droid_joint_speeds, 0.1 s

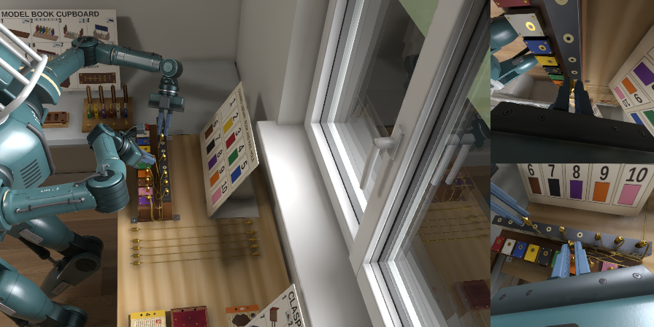R joints 99 -6 -104 105 -131 68 -88, 393 184 138, 57 39 -72, 56 -83 -1, 10. L joints 57 74 -57 94 120 -85 -81, 418 320 133, -7 -63 -77, 99 -13 1, 10. Torso joints 295. Base. Camera 601 -1062 1349, 5 72 -69, 100 1 8

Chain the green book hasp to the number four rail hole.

[-0.16, -0.30, -0.11, -0.16, -0.15, 0.08, 0.19, 1.00, 0.01, -0.03, 0.00, -0.03, -0.02, -0.01, 0.00, 1.00, 0.000, 0.000, 0.000, 0.00]
